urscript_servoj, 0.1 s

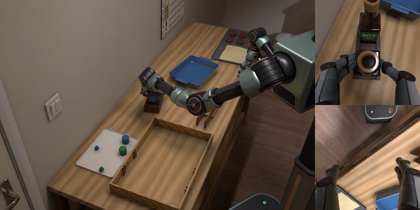R joints 26 -7 90 -7 -115 -90, 535 -195 121, 0 0 -100, 0 100 0, 126, tips 0 -75 146, 12 74 147, -12 74 147. L joints 36 25 55 47 -75 31, 668 376 94, 40 -35 -85, -67 -74 -1, 46, tips 0 31 145, 12 -32 146, -12 -32 146. Torso joints 832. Base. Camera -628 1127 1229, 67 -40 -63, -52 -86 0
servoj([0.4467, -0.1198, 1.5714, -0.1205, -2.0156, -1.5710]) # right
rq_move(0) # right
set_thumb([0.000, -0.075, 0.146]) # right
set_index([0.012, 0.074, 0.147]) # right
set_middle([-0.012, 0.074, 0.147]) # right
servoj([0.6340, 0.4300, 0.9550, 0.8142, -1.3171, 0.5371]) # left
rq_move(163) # left
set_thumb([0.000, 0.031, 0.145]) # left
set_index([0.012, -0.032, 0.146]) # left
set_middle([-0.012, -0.032, 0.146]) # left
set_torso([0.832])
set_base([0.000, 0.000, 0.0000])

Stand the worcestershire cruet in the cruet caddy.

servoj([0.4474, -0.1194, 1.5697, -0.1199, -2.0150, -1.5708]) # right
servoj([0.6348, 0.4293, 0.9534, 0.8128, -1.3175, 0.5367]) # left
rq_move(170) # left
set_thumb([0.000, 0.032, 0.145]) # left
set_index([0.012, -0.033, 0.146]) # left
set_middle([-0.012, -0.033, 0.146]) # left
set_base([0.000, 0.000, -0.0001])
